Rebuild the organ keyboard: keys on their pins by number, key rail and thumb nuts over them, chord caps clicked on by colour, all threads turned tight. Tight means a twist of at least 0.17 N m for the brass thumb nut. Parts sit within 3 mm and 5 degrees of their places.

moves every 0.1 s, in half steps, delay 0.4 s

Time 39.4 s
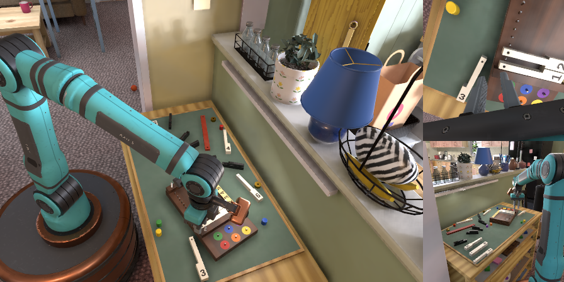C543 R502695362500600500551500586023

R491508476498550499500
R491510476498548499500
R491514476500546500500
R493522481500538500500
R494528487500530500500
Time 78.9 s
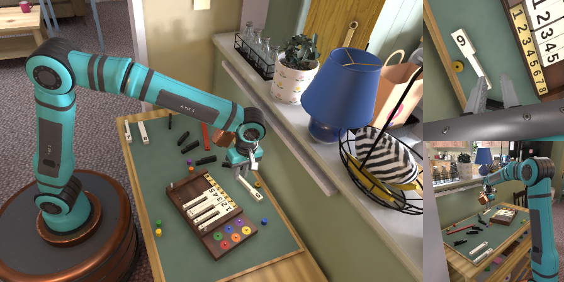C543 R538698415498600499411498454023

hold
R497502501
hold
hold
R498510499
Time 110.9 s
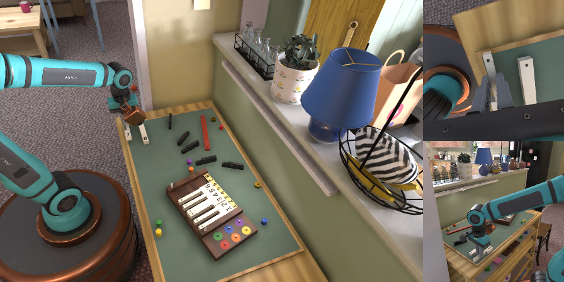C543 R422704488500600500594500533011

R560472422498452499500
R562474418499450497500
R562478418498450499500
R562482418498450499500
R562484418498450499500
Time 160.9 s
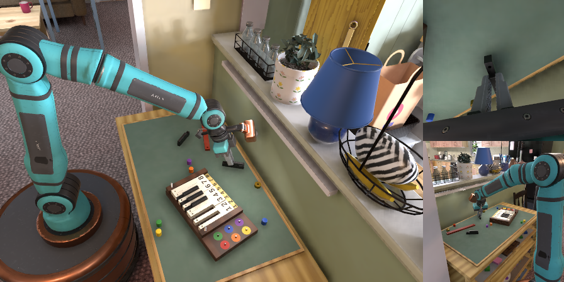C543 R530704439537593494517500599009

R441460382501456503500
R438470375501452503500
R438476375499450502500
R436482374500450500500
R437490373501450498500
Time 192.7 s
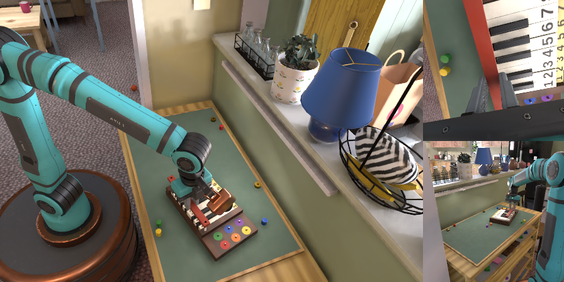C543 R495695380500600501581500559020

hold
hold
R498502503
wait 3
R500504500
R500508500
R500512500
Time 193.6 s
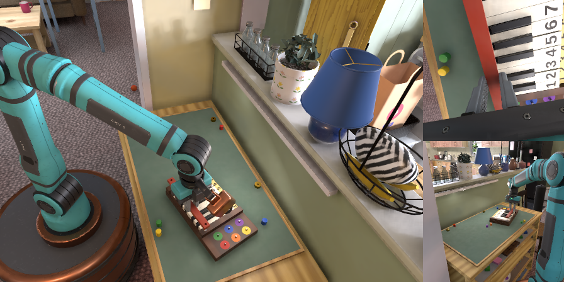C543 R495696380500600500581500559020

R497514501
R497516501
R497518501
R499522502
R499520502
R499518502
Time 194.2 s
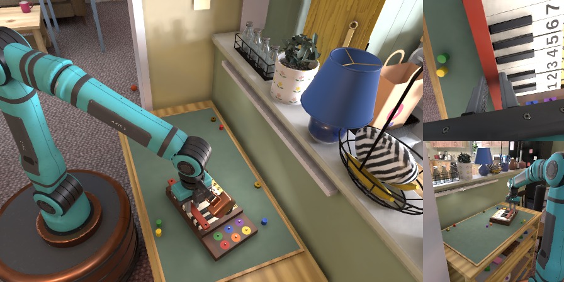C543 R495697380500600500581500559020

R498516499
hold
hold
R499502502
hold
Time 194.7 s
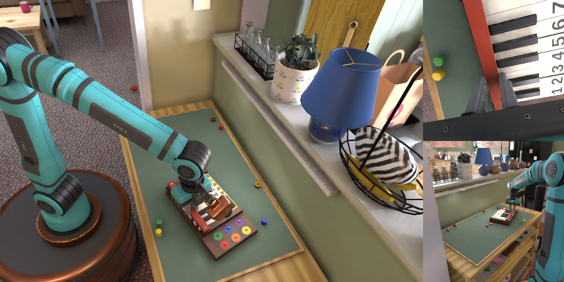C543 R495701380500600500581500559020

hold
R499502502500500500510
R497502501500500500507
hold
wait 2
R500500500
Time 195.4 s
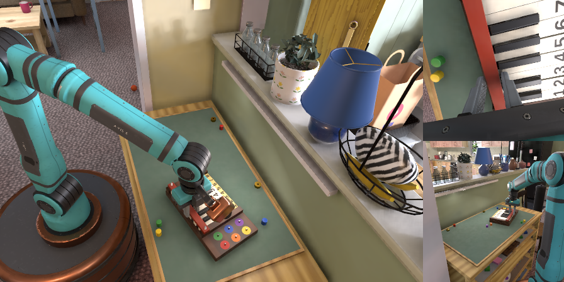C543 R495702380500600500581500559027

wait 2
R499490502
R497478501
R495474504500496500500
R490478508500490500500
R481484519503476499500
R474486527504464500500
R468488534507456500500
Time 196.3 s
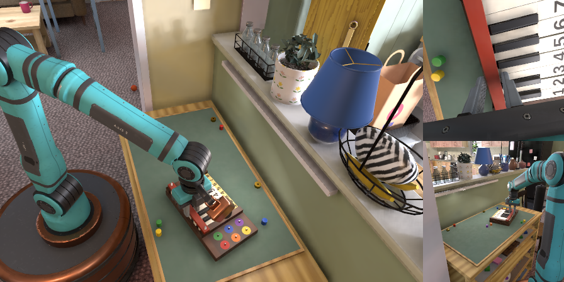C543 R495700380500600500581500559027

R465490537507452500500
R464492539507452500500
R464492539508450498500
R468492541507450497500
R471492543507450497500
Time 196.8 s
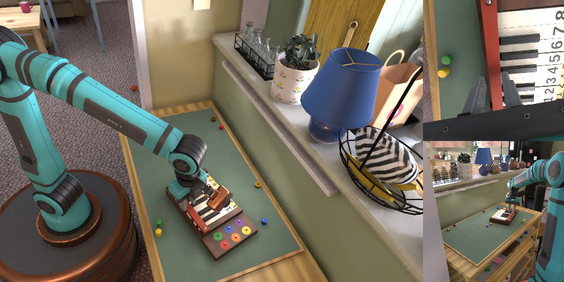C543 R491696384499600503567498574027

R476494546507452497500
R478496548508452498500
R481496550509452496500
R481496550508450495509
R484496553509450494500
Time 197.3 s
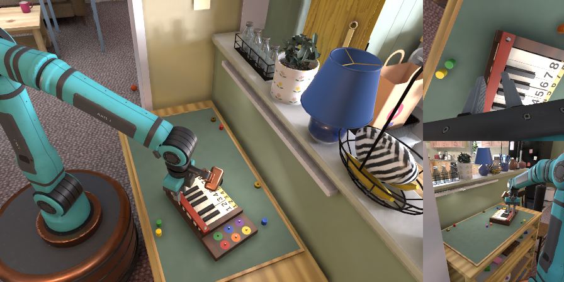C543 R484695393499600507536494593027

R484496553508450495500
R487498555509452494500
R491498558509452494500
R491498560509452494500
R491496560507452493500
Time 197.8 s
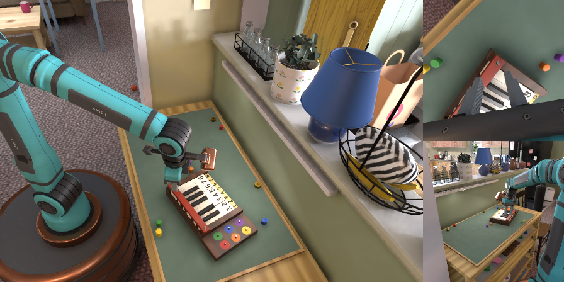C543 R480693403499599512500488599036

R493498561507452493500
R496498563508452491500
R499500567510452492500
R501500571510452492500
R502500574508452491500
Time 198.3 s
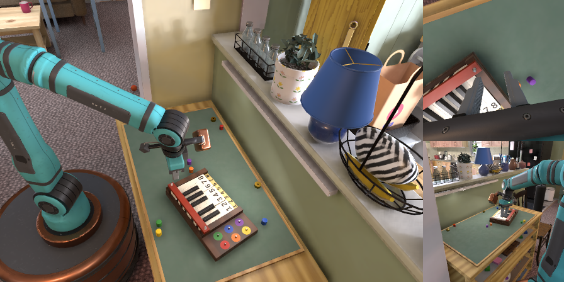C543 R478693415498599517465484592036

R505502576509452489500
R510502579509452489500
R513504583509452489500
R517504588509452489500
R521504592510452487500
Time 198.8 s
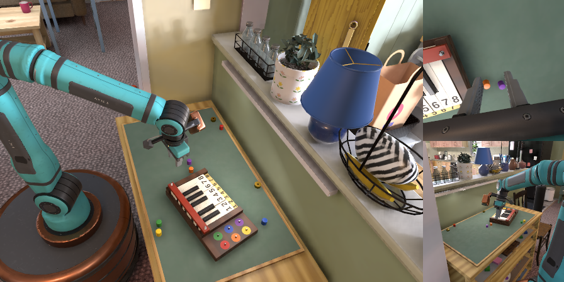C543 R478692429497598521434482573036

R527504598510452487500
R533506604508452486500
R539508613508454486500
R545510619508454486500
R551510625508458486500
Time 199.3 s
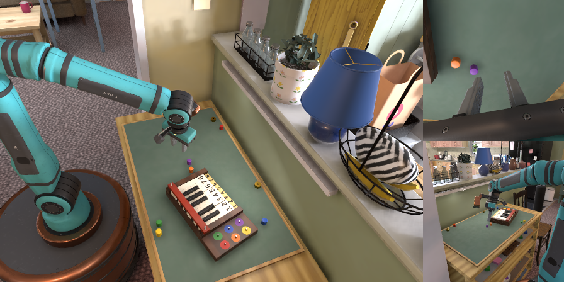C543 R482693447497596526412485545036

R558512627508460486500
R566514627507466488500
R571516625508470491500
R577518624507478493500
R580520619506482494500
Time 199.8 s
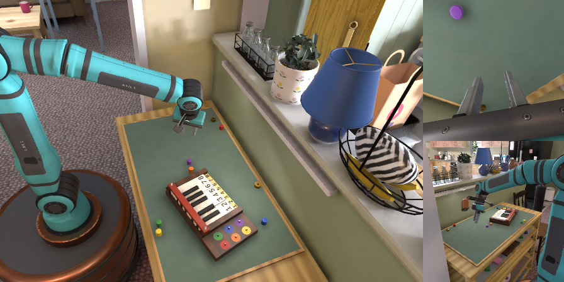C543 R490695471496595530401492512036

R579522609503488495500
R571524595503490495500
R551526566
R528524538
R512516514
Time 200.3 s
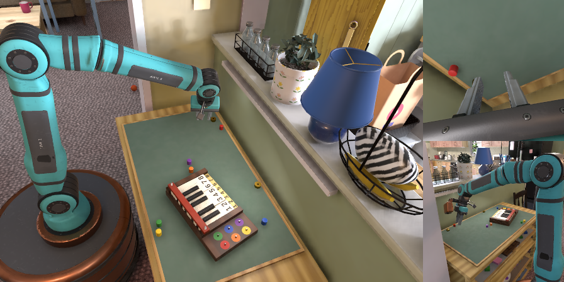C543 R505698498496594533400498492036

hold
hold
hold
hold
hold
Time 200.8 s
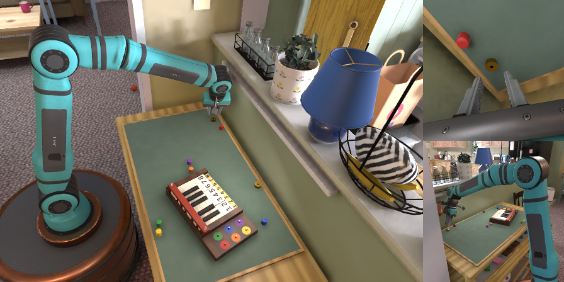C543 R514703509496594534401500489036

R497500498
hold
R498500496
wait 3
R497510501
R497522501500498500500
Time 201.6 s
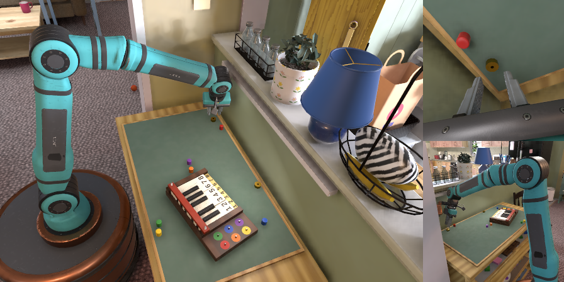C543 R514703509496594534401500489036

R497536501
R498542499
R498538499
R498530499
R497518498
hold
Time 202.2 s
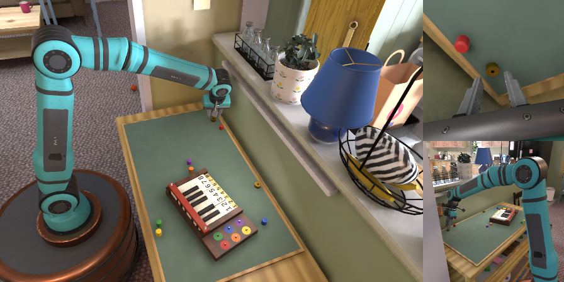C543 R514708509496594534401500488036

R498502499
hold
R498500499500500500495
R498500499
R498500499500500500495
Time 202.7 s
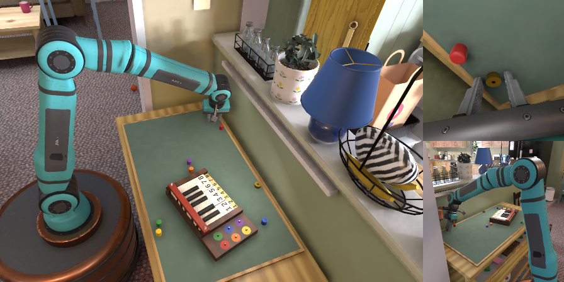C543 R514712509496594534401500488036

hold
R498500499501500498495
hold
R498500499500500500495
R498500499500500500500
R498500499500500500495
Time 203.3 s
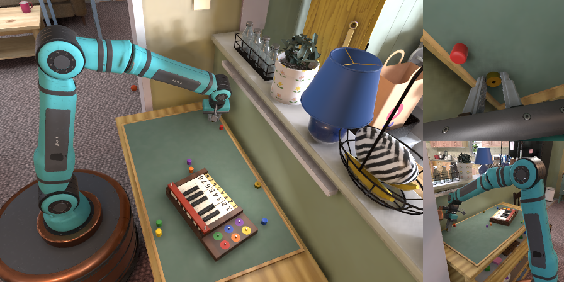C543 R514712509496594534401499488022

R498500499500500500504
hold
hold
R497480501
R497464498
R495456492
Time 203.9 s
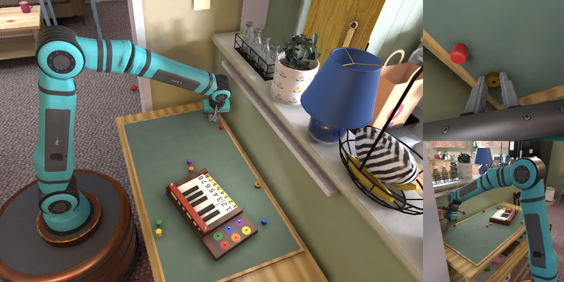C543 R514712509496594534401500488022

R491464480500496500500
R483468459498488499500
R475466433497480498500
R462462404497472498500
R454460383497468498500
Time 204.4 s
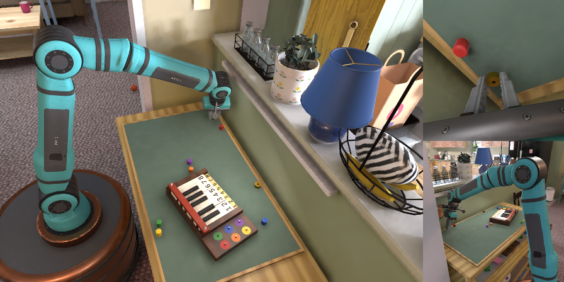C543 R514707508496594534401500488022

R449462368496464500500
R448466363494462499500
R448470363494460499500
R446474362496460500500
R446476362497460501500
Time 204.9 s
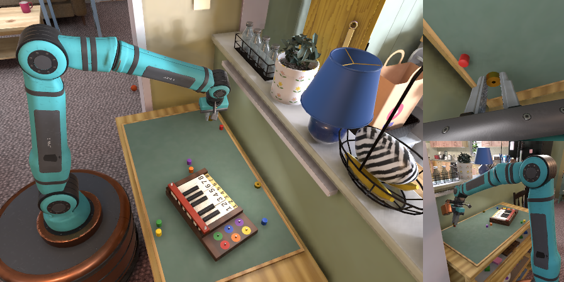C543 R508699492492595531404501472022

R447480360496460502500
R447484360496458502500
R447488360496458502500
R445490359499458502500
R445494359499460502500
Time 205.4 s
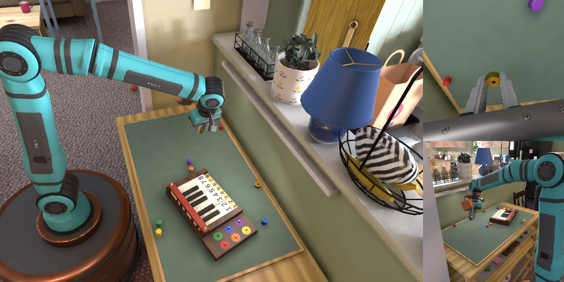C543 R498693463485595526416501446022

R447498357500460504500
R447500360500460504500
R449506366500462504500
R453514378500464504500
R462522402500472504500
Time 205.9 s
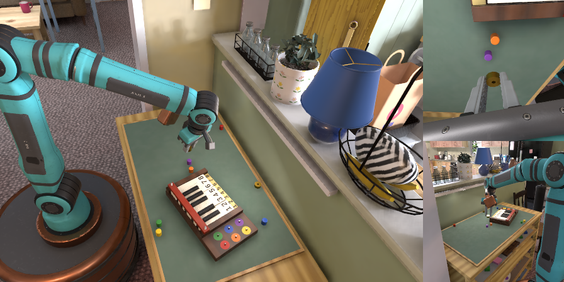C543 R487690434477595520435501424022

R473524429500478504500
R485522460
R493518481
R497512493500498500500
R498508499
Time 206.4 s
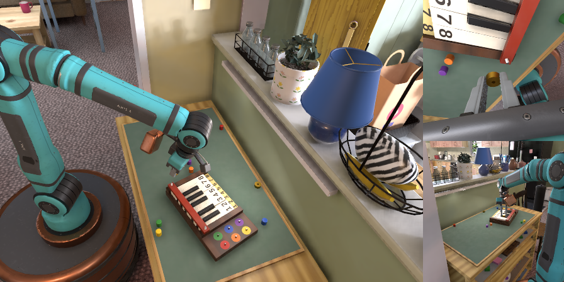C543 R478692408470594515456500410022

hold
hold
hold
hold
hold
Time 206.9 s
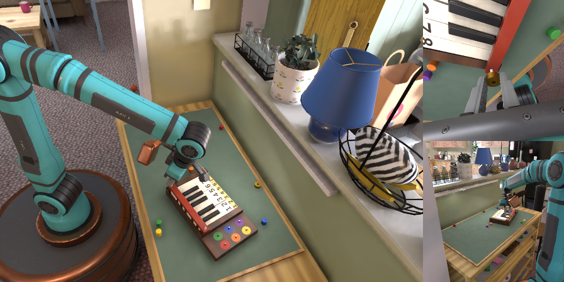C543 R477695404469594513460500408022

R499500502
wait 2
R498506503
R498510503
R498514503
R499514502
R498514499
R498512499
hold
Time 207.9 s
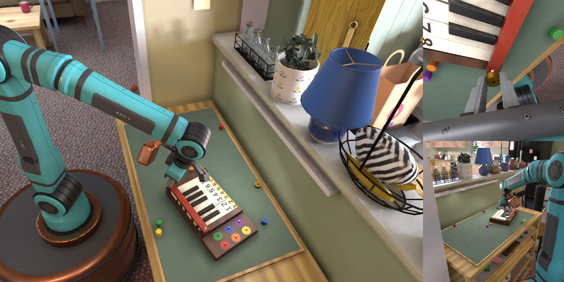C543 R477696405468594513460500408022

hold
R500504500498500499510
R500504500498500499509
hold
hold
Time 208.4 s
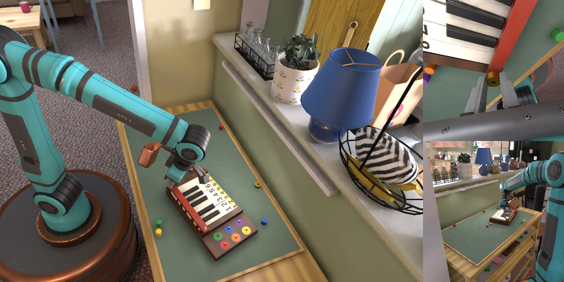C543 R477698405468594514460500408022

R497500501499500497500
R497502501496500491500
R497504501492500479500
R497506501487500468500
R497506501483500459500
R500504500483500459500
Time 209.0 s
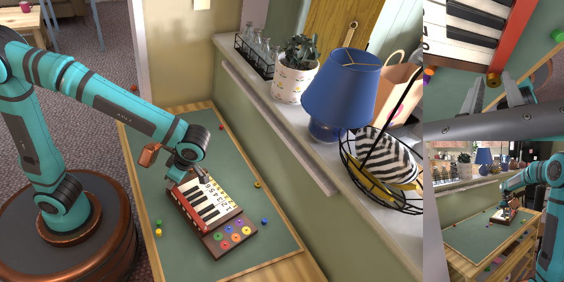C543 R477698405469594513460499408031

R500502500484500465500
R500502500489500477500
hold
hold
R499502502500500500496
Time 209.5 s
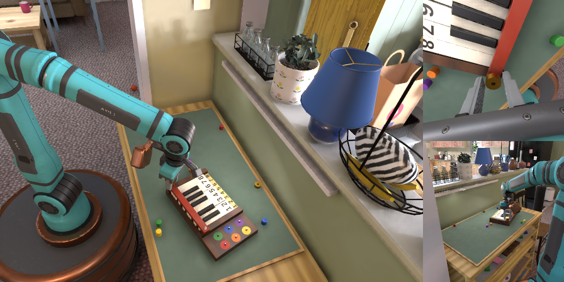C543 R477699405492600504460500408031

hold
R497500501500500500496
hold
R498500499500500500496
hold
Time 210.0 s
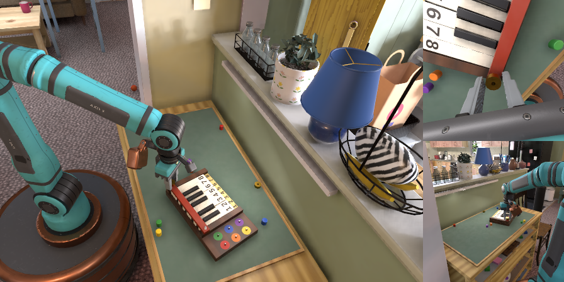C543 R477699405500600500460500408027

R498502499500508500496
R498502499500546500500
R498502499500592500500
R497502501500626500500
R497502501500640500500
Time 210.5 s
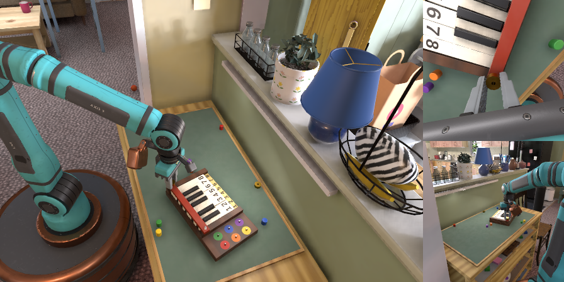C543 R477699405500600500460500408022

R497502501500644500500
R497502501500644500500
R500502500500644500500
R500502500500642500500
R500502500500642500500
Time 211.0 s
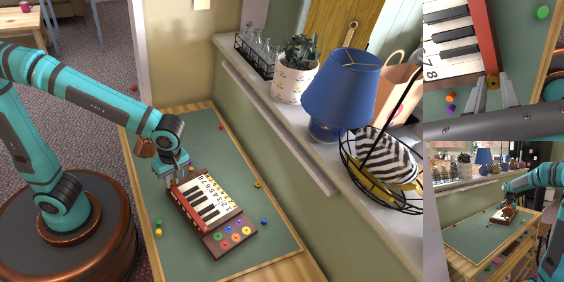C543 R477699405500600500410500457022

R500500500500642500500
R500500500500644500500
R500500500500644500500
R500500500500644500500
R500500500500642500500
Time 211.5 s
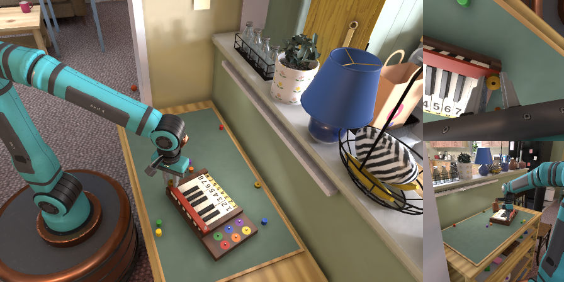C543 R477699405500600500417500556022

R500500500500642500500
R500500500500642500500
R500500500500644500500
R500500500500644500500
R500500500500644500500
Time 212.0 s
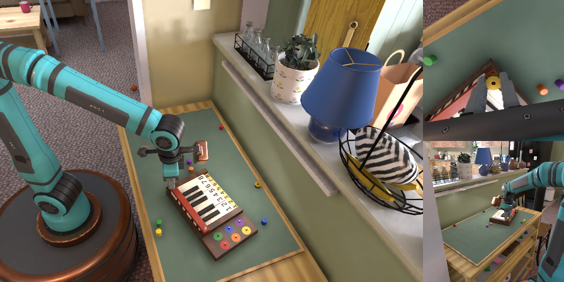C543 R477699405500600501507499600022

R500500500499642502500
R498500499499642502500
R498500499499642502500
R498500499500642500500
R498500499500642500500
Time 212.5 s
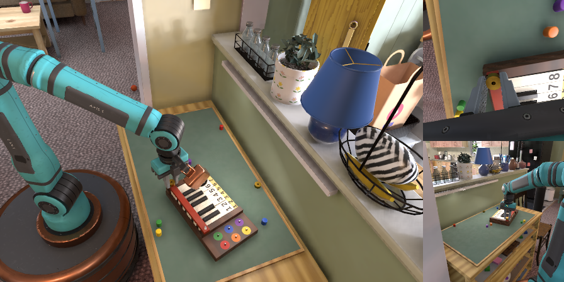C543 R477699405500600501590499544022

R498500499500644500500
R498500499499644502500
R498500499500644500500
R498500499500634500500
R498500499500596500500
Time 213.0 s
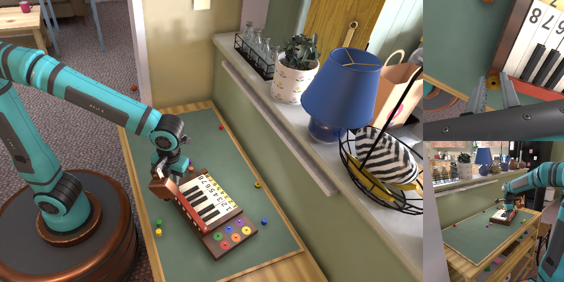C543 R477699405501600500584500446022

R498500499502552501500
hold
hold
hold
R498500499500498500510
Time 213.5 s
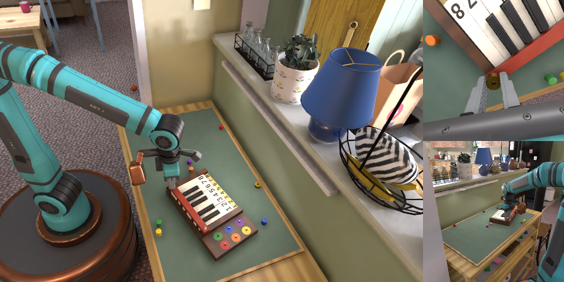C543 R477699405500600500508500400022

R498500499500498500508
hold
hold
R499500502500492500500
R499500502500454500500
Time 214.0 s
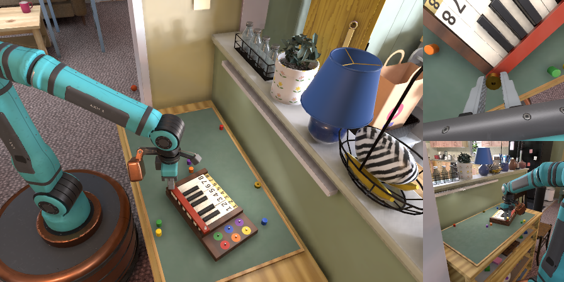C543 R477699405500600500504500400031

R499500502500408500500
R499502502500374500500
R497502501500360500500
R497502501500358500500
R497500501500356500500
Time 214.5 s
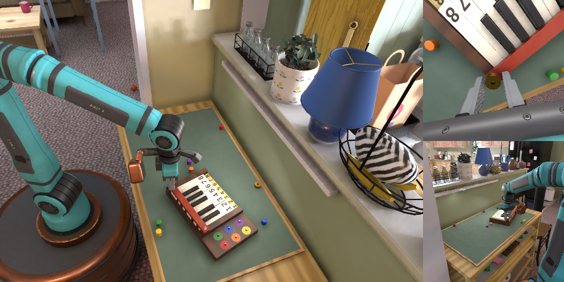C543 R477699405500600500525500403030

R499500502498356499500
R499500502498356499500
R499502502501356498500
R498502499500356500500
R498502499501356498500
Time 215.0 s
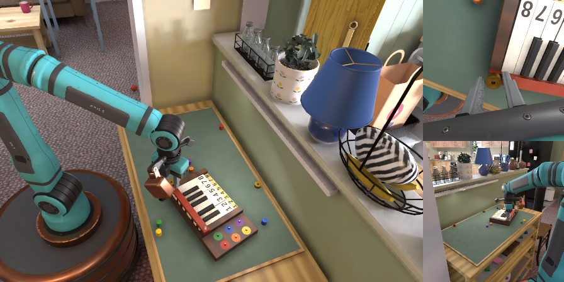C543 R477699405499600500596501472030

R498500499501356498500
R497500501501358498500
R499500502500358500500
R499502502500358500500
R499502502500356500500
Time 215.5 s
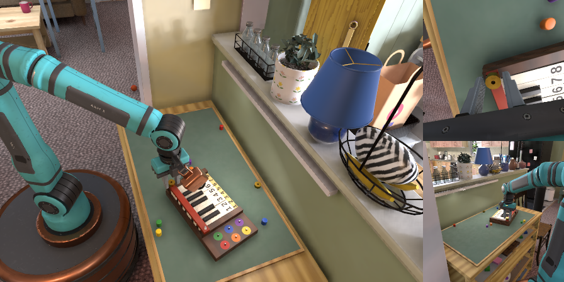C543 R477699405500600500572500569030

R497502501500356500500
R497500501500356500500
R498500499500356500500
R500502500500356500500
R500502500500356500500
